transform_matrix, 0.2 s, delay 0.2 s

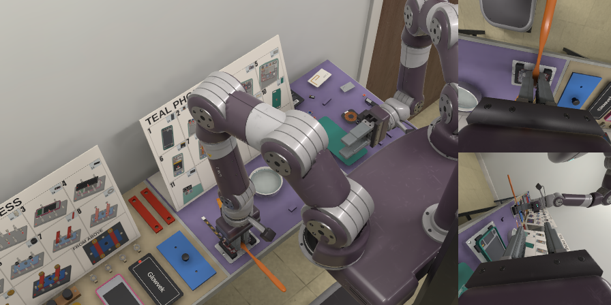R 271 -93 135, 0 100 -1, 1 1 100, 40. L 287 244 37, 1 0 -100, 0 100 0, 12. Base. Camera -296 679 1401, 48 -35 -81, -63 -77 -4
right matrix: -1.000 0.009 -0.003 0.271 -0.003 0.006 1.000 -0.093 0.009 1.000 -0.006 0.135; gripper: 0.040
left matrix: -1.000 0.002 0.007 0.287 0.002 1.000 0.001 0.244 -0.007 0.001 -1.000 0.037; gripper: 0.012
base: 0.000 0.000 0.000

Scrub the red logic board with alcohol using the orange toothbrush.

right matrix: -1.000 0.010 -0.003 0.272 -0.003 0.006 1.000 -0.093 0.010 1.000 -0.006 0.134
left matrix: -1.000 0.001 0.009 0.300 0.001 1.000 0.001 0.250 -0.009 0.001 -1.000 0.035; gripper: 0.000
